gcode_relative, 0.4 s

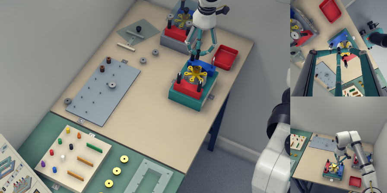R 455 -334 167, 1 0 -100, -47 88 -1, 9, tips 0 -10 198, 11 6 198, -8 5 198. Base. Camera 48 793 1439, 29 -53 -80, -85 -52 4

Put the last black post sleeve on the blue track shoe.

G91 G1 X-34.2 Y-19.6 Z13.6 A0.0 B-0.1 C-0.4 S0.0
M100 (thumb) 0.0 1.1 -0.6
M100 (index) -1.0 -0.1 -1.0
M100 (middle) 1.3 0.0 -0.2
